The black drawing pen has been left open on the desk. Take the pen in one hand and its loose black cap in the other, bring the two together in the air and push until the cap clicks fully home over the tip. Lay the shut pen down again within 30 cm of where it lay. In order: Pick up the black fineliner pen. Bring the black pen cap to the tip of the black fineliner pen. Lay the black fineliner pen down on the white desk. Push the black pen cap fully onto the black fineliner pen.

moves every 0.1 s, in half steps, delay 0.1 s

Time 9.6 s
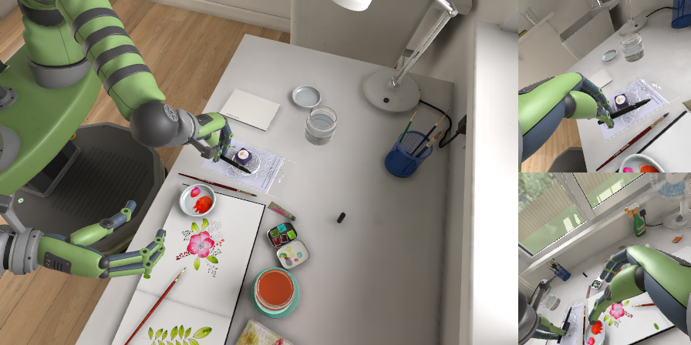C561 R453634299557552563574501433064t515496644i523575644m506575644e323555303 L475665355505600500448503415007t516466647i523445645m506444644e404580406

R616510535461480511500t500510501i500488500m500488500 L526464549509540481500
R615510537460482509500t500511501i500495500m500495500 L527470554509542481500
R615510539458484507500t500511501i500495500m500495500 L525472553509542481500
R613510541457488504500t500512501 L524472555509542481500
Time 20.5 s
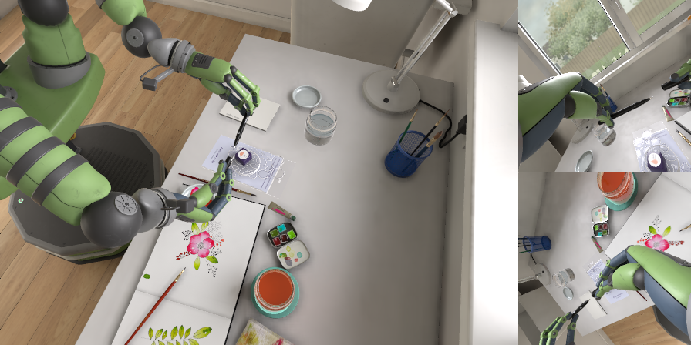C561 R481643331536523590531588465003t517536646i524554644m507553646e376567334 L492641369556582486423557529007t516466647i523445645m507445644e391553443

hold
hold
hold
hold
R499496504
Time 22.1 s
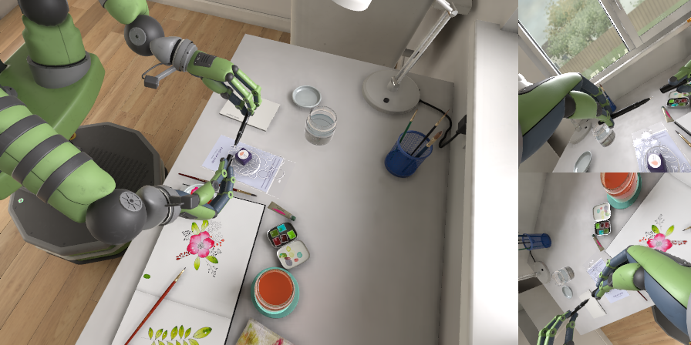C561 R482643332533524591532588465003t517536646i524554644m507553646e377568335 L493641369555582483424558529007t516466647i523445645m507445644e392553445

R505498517
R505496517
R505496519
R504496521
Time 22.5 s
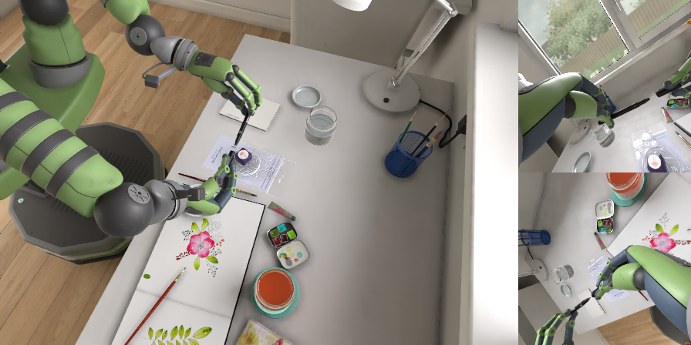C561 R483643335531526592533588464003t517536646i524554644m507553646e378568336 L493641369555582482424558529007t516466647i523445645m507445644e392553445

R506496523
R508496526
R507498528
R507496530
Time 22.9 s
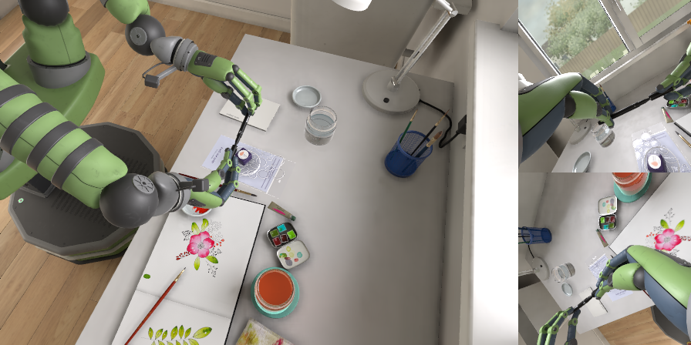C561 R484643338531526592533588464003t517536646i524554644m507553646e378568338 L493641369555582482424558529007t516466647i523445645m507445644e392553445

R507496528
R505496519
hold
hold
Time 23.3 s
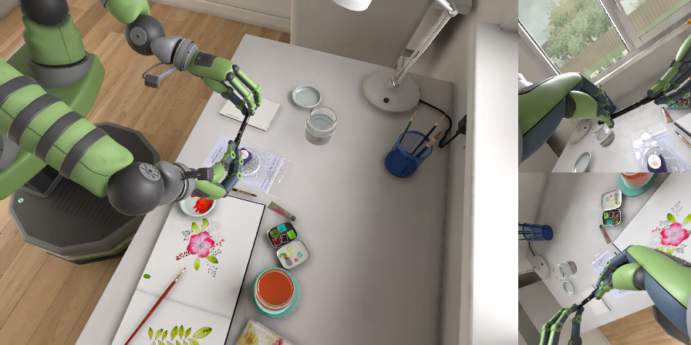C561 R485643343531526592533588464003t517536646i524554644m507553646e379568340 L493641369555582482424558529007t516466647i523445645m507445644e392553445

hold
R499498504
R499498506
hold
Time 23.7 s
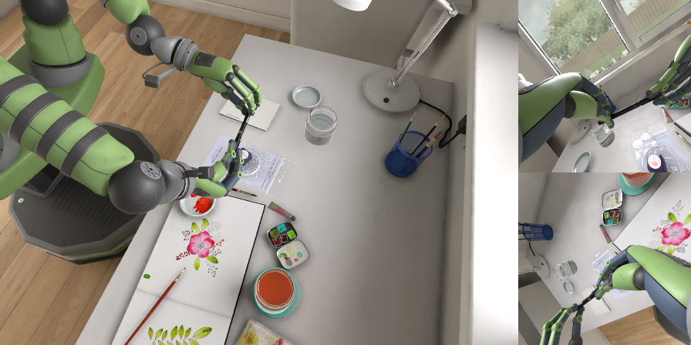C561 R485643343531526591533588464003t517536646i524554644m507553646e379568340 L493641369555582482424558529007t516466647i523445645m507445644e392553445

hold
R500498502
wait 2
Lt500498500i500501500m500501500
Lt501500500i500501500m500500501
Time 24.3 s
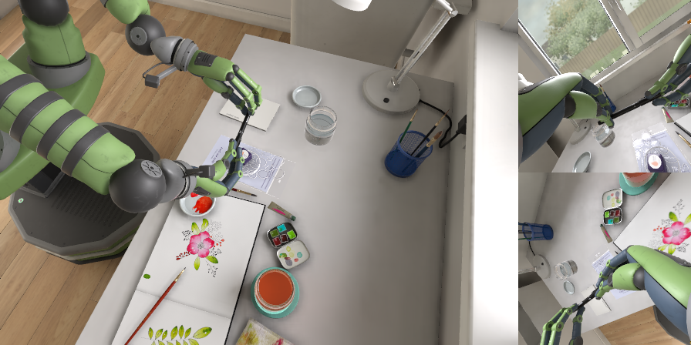C561 R486643344531526591533588464003t517536646i524555644m507553646e379568340 L493641369555582483424558529007t516466647i523445645m507445644e392553445

Lt500501500i500499500m500499500
Lt500502500i500498499m500498499
Lt500502500i500497499m500497499
Lt500504500i500496500m500496500
